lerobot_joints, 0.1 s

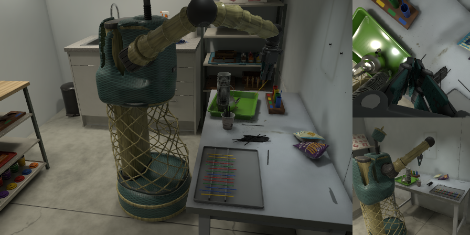R joints 123 21 59 98 -54 -69 27, 717 31 270, -8 8 -99, 54 -83 -11, 3. Torso joints 592. Base. Camera 874 -1502 778, -37 82 -45, 92 39 -4
{"j1.pos": 122.9, "j2.pos": 21.3, "j3.pos": 58.9, "j4.pos": 97.8, "j5.pos": -54.0, "j6.pos": -68.7, "j7.pos": 27.4, "grip.pos": 3, "t1.pos": 591.6, "forward.pos": 0.0, "left.pos": 0.0, "turn_left.pos": 0.0}

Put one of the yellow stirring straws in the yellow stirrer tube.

{"j1.pos": 122.6, "j2.pos": 17.7, "j3.pos": 60.7, "j4.pos": 96.7, "j5.pos": -57.0, "j6.pos": -63.8, "j7.pos": 29.7, "grip.pos": 4, "t1.pos": 592.0, "forward.pos": 0.0, "left.pos": 0.0, "turn_left.pos": 0.0}
